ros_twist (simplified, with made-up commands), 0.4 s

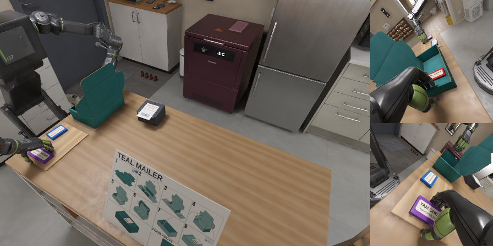R 491 -304 872, 0 1 -100, 0 100 1, 72, tips 15 3 124, 21 90 125, 4 90 125, -12 90 122, -28 92 108. L 468 226 969, -2 0 -100, -18 98 0, 30, tips 15 -24 125, 21 -69 126, 4 -69 125, -13 -70 122, -28 -72 109. Base. Camera 1353 -508 1702, -32 63 -71, 88 47 3

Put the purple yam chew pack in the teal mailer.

right_twist: {linear: {x: 0.000, y: 0.000, z: 0.000}, angular: {x: 0.00, y: 0.00, z: 0.00}}
right_gripper: {position: 0.057}
right_thumb: {thumb_x: 0.000, thumb_y: 0.021, thumb_z: 0.000}
right_index: {index_x: 0.000, index_y: -0.023, index_z: 0.000}
right_middle: {middle_x: 0.000, middle_y: -0.022, middle_z: 0.000}
right_ring: {ring_x: 0.000, ring_y: -0.020, ring_z: 0.000}
right_little: {little_x: 0.000, little_y: -0.027, little_z: 0.001}
left_twist: {linear: {x: 0.000, y: 0.000, z: 0.000}, angular: {x: 0.00, y: 0.00, z: 0.00}}
left_gripper: {position: 0.029}
left_thumb: {thumb_x: 0.000, thumb_y: 0.000, thumb_z: 0.000}
left_index: {index_x: 0.000, index_y: 0.000, index_z: 0.000}
left_middle: {middle_x: 0.000, middle_y: 0.000, middle_z: 0.000}
left_ring: {ring_x: 0.000, ring_y: 0.000, ring_z: 0.000}
left_little: {little_x: 0.000, little_y: 0.000, little_z: 0.000}
cmd_vel: {linear: {x: 0.000, y: 0.000}, angular: {z: 0.000}}
